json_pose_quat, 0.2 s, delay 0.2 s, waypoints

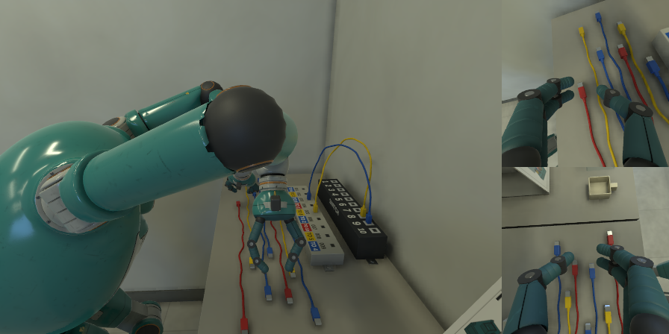R 411 -302 110, -15 -51 -85, -96 29 0, 33, tips 0 -26 146, 12 24 146, -12 24 147. L 473 153 75, 19 69 -70, 85 -47 -23, 33, tips 0 25 146, 12 -24 146, -12 -25 147. Base. Camera 226 -723 479, 29 90 -33, 95 -31 -1
{"right": {"position": [0.411, -0.302, 0.110], "rotation": [0.220, 0.574, -0.771, 0.164], "gripper": 0.033, "thumb": [0.000, -0.026, 0.146], "index": [0.012, 0.024, 0.146], "middle": [-0.012, 0.024, 0.147]}, "left": {"position": [0.473, 0.153, 0.075], "rotation": [0.282, -0.814, -0.430, -0.269], "gripper": 0.033, "thumb": [0.000, 0.025, 0.146], "index": [0.012, -0.024, 0.146], "middle": [-0.012, -0.025, 0.147]}, "base": [0.000, 0.000, 0.000]}

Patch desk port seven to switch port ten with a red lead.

{"right": {"position": [0.393, -0.306, 0.101], "rotation": [0.274, 0.611, -0.723, 0.169], "index": [0.012, 0.025, 0.146], "middle": [-0.012, 0.025, 0.147]}, "left": {"position": [0.466, 0.156, 0.066], "rotation": [0.316, -0.820, -0.387, -0.278]}, "base": [-0.001, 0.000, -0.001]}
